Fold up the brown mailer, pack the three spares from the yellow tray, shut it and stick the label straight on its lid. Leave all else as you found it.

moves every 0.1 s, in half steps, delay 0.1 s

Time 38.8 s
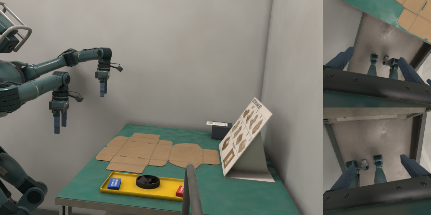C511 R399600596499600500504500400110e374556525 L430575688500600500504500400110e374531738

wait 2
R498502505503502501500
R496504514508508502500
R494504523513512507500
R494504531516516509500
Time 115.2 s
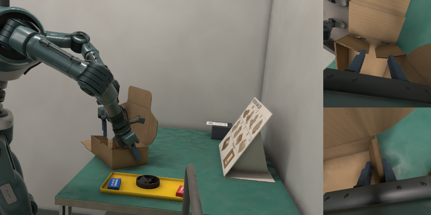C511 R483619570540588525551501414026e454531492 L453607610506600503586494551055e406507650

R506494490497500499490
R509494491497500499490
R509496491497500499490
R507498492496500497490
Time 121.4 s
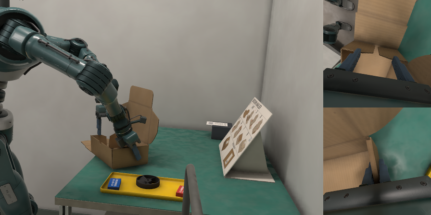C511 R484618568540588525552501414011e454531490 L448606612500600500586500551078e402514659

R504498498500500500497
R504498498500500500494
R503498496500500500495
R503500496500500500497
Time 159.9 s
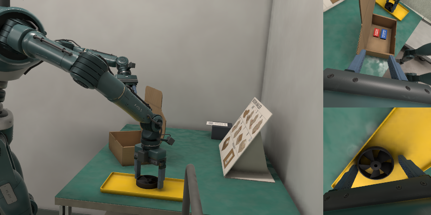C511 R496625522500600500574500432100e451525481 L468570642524571433406499465055e381517682

hold
R500500500500500500476
hold
hold
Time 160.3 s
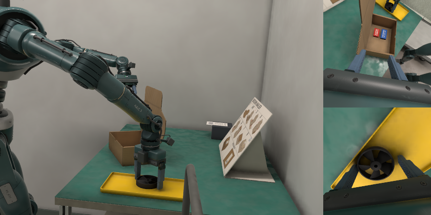C511 R496625522500600500574500432089e451525481 L468570642524571433406499465055e381517682

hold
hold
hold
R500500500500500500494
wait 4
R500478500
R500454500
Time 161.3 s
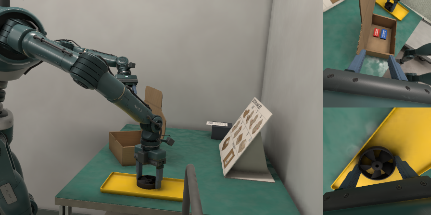C511 R496624522500600500574500432082e451524480 L468570642524571433406499465055e381517682

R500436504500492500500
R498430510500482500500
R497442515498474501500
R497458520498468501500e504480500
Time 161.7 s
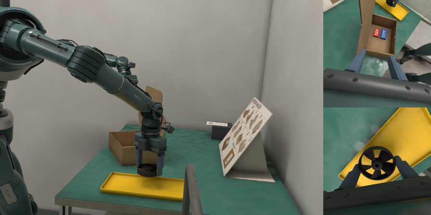C511 R496610524500600500580500439083e450518476 L468570642524571433406499465055e381517682

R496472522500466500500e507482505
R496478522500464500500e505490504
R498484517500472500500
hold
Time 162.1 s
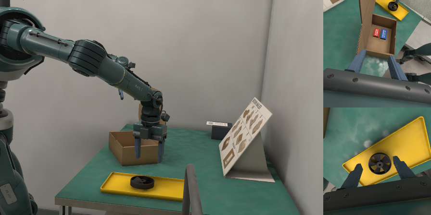C511 R495604529500600500593500462076e451515477 L468570642524571433406499465055e381518682

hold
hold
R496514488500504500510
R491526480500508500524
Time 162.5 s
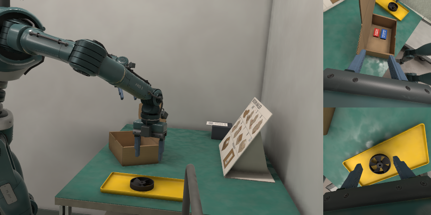C511 R495604529500600500593500464077e451516477 L468570642524571433406499465055e381518682

R488536470500512500500
R487540468500512500518
R489536472500512500500
R491528475500510500500
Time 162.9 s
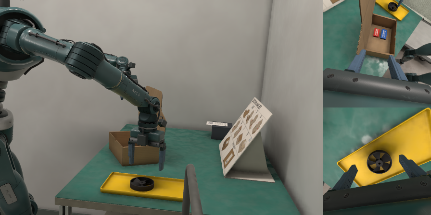C511 R492612522500600500590500456109e449518474 L468570642524571433406499465055e381518682

R494516485
hold
hold
R496512493
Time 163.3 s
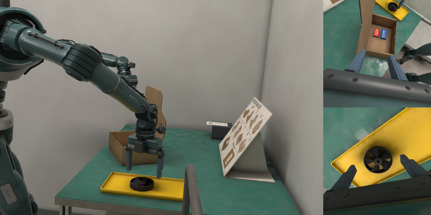C511 R492615520500600500588500453109e448519474 L468570642524571433406499465055e381518682

R492524486
R493532488
R496534493
R496532497
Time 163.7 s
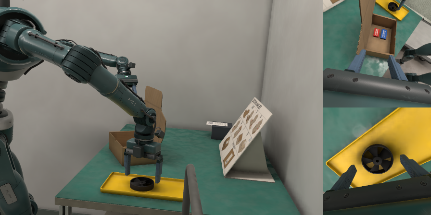C511 R490620518500600500588500453109e448521474 L468570642524571433406499465055e381518682

R500526500
R500514500
R500504500
hold
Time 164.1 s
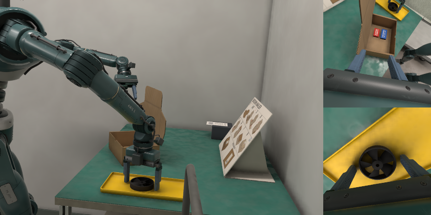C511 R490625517500600500588500453109e448523475 L468570642524571433406499465055e381518682

R500500500500500500463
hold
hold
hold
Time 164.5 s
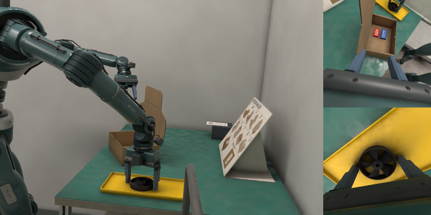C511 R490625517500600500588500453089e448523475 L468570642524571433406499465055e381518682

hold
hold
hold
hold
R500476500
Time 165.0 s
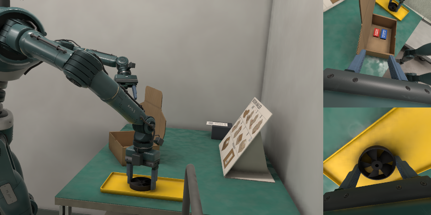C511 R490625517500600500589500453082e448523475 L468570642524571433406499465055e381518682

R501452502
R503432510500492500500
R503424519500482500500e497466486
R503434528500472500500e503474496
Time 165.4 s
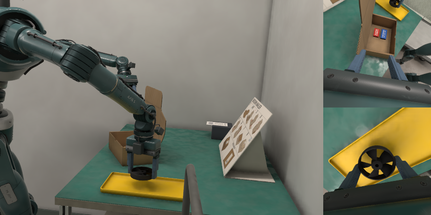C511 R491611520501600500591500460082e447517471 L468570642524571433406499465055e381518682

R505456534498466501500e509486509
R506470537498464501500
R507472542500464500500
R505474543500464500500
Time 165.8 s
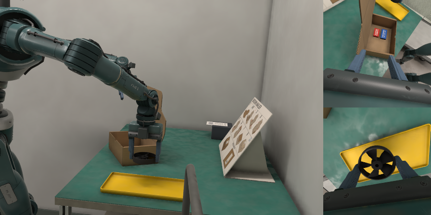C511 R492603528500600500599500486082e449515474 L468570642524571433406499465055e381518682

R504474546500464500500
R502476551500466500500
R497478563500468500500
R489486581500472500500
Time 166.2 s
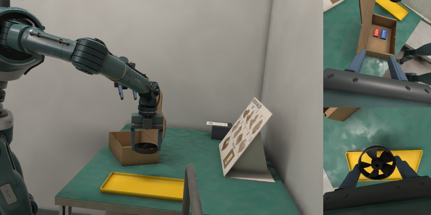C511 R492597540500600500599500512082e453514481 L468570642524571433406499465055e381518682

R480494595500478500500e530502561
R474500600500486500500e531504570
R473504603500492500500e527510576
R471506602500494500500e522514579
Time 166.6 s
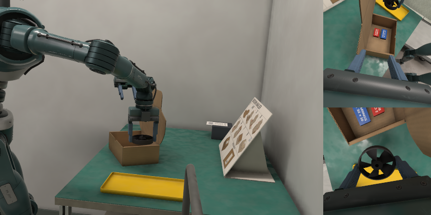C511 R487597561500600500597500525082e460516496 L468570642524571433406499465055e381518682

R471506602502492499500e517512579
R471506602502492499500e513512584
R471506602500494500500e507514585
R471506602500494500500e502512588
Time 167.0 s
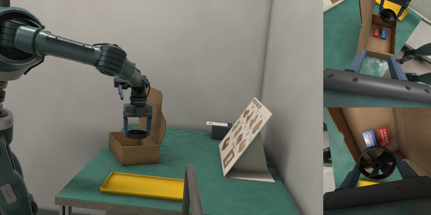C511 R480598584500600500595500530082e462519515 L468570642524571433406499465055e381517682

R471508602500494500500e495514591
R472514599502492499500e488516592
R473528589502492499500
R483560557
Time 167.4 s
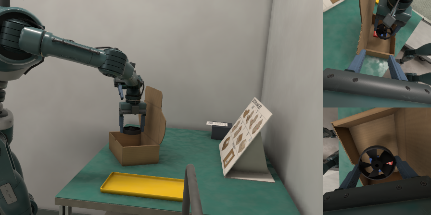C511 R473602606500600500594500535082e460523536 L468570642524571433406499465055e381517682

R494588523
R500590504
R502576499
R501552497
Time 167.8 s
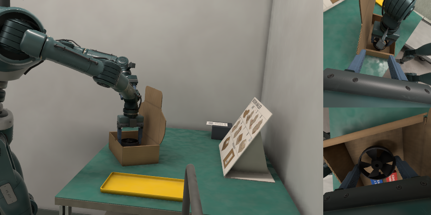C511 R472620609500600500594500535082e454534543 L468570642524571433406499465055e381517682

R501534497
R502516499
hold
hold
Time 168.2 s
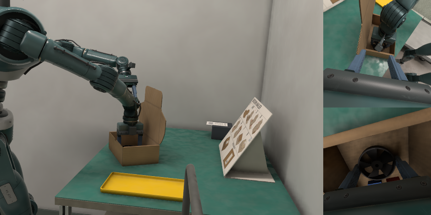C511 R472625609500600500594500535082e452536544 L468570642524571433406499465055e381517682

R500500500500500500512
hold
hold
hold
R500496500
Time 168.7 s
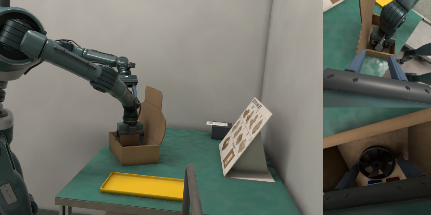C511 R472625609500600500594500535094e452536544 L468570642524571433406499465055e381517682

R500478500e512482496
R500454500
R500428500
R501410497498500501497
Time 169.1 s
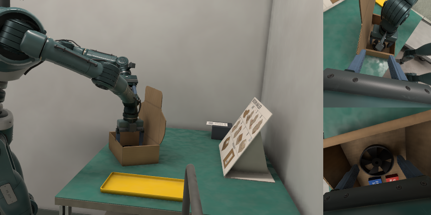C511 R472618609500600500593499536094e456530541 L468570642524571433406499465055e381518682

R505404488501500502500
R512408476502500504494e525448457
R526422455502500504500e523452445
R537438437504500503492e518464427
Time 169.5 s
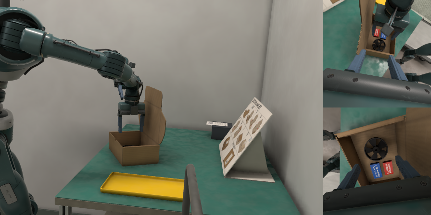C511 R474597605499600501593500536085e461519531 L468570642524571433406499465055e381518682

R541446428505500504500e512472421
R542446425506500506493e508472426 L503500501
R542446425505500504500 L519500510
R540448426505500504492 L536502517499498503494
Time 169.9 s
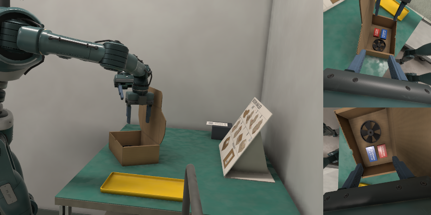C511 R484584589496600505593502535070e463513514 L469570643524571433406499465055e382518680

R538452432503500505500 L548508517
R535456438502500504500 L553514515499496503500
R540456442504502503493 L544520501499496503487
R549454440505504504500 L526528481
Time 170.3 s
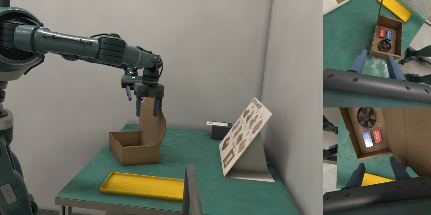C511 R492574574494599508593503535058e462509502 L479572646524570433407496463045e395520667

R560470459502508504496 L514530475502500499485
R569498497500514500500e508496536 L509524479
R556526520500514500485e509506550 L507516487500500500500
R526544515e507516535
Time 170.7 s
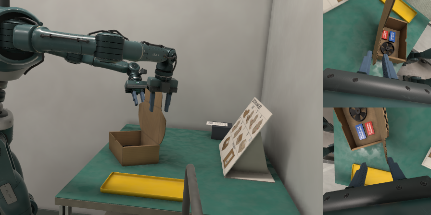C511 R506570569493599511596504528046e463509506 L482578641524571433407496463026e398522662

R504546507499502498484
R497534504
R497520504
R498512501
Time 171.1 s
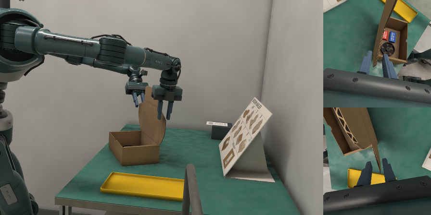C511 R507578570493599511596504526026e463512508 L482578641523571433407496463026e397523663

hold
hold
R500500500500500500474 L500500500500500500474
hold
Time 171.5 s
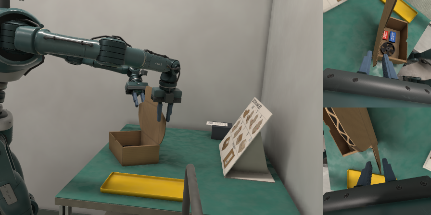C511 R507579571493599511596504526026e463512508 L482578641523571433407496463024e397523663

hold
hold
hold
hold
